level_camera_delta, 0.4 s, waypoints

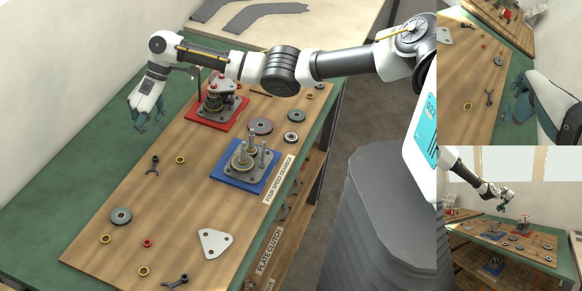R -175 930 1010, 0 100 0, -57 0 -82, 20, tips 17 23 107, 17 71 108, 6 43 74, -10 40 66, -21 39 59. Camera 1074, 0 70 71, 100 -1 0

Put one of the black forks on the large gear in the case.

R500580500500500500500t500500500i500500500m500500500r500500500l500500499
